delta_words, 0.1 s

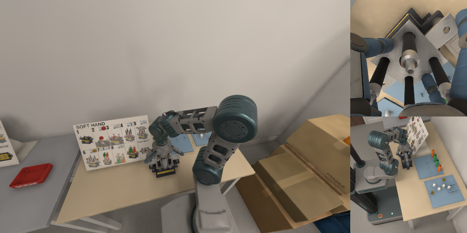R -64 617 337, 0 100 2, -21 -2 98, 72, tips 0 -44 156, 98 0 155, 0 47 157, -108 0 151. Base. Camera 748, 0 67 75, 100 0 0

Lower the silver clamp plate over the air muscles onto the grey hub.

R down 9 near 1 close 15t500532487i500500500m500452477r500500500 B500500500
